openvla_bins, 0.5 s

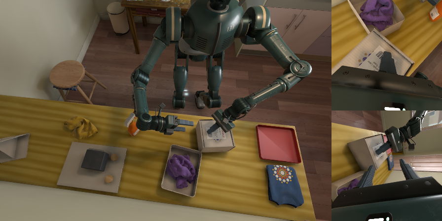R 100 76 790, 93 13 35, 37 -41 -83, 70. L 234 112 884, -55 63 55, -52 -77 37, 0. Base. Camera 979, 0 -43 -90

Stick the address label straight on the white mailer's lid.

128 128 128 128 128 128 161 152 92 85 128 128 128 119 128 128 128
